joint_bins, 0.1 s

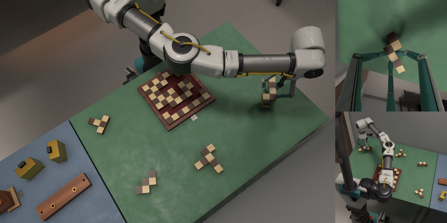R joints 94 -8 -87 45 -95 91 63, 627 183 61, 0 0 -100, -98 18 0, 30, tips 0 -22 199, 19 11 200, -18 8 199. Torso joints 259. Base. Camera 796 -373 961, -35 17 -92, 57 82 -7

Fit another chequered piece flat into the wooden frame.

128 135 128 140 129 129 138 22 128 128 128 128 128 128 128 128 128 128 128 128 128
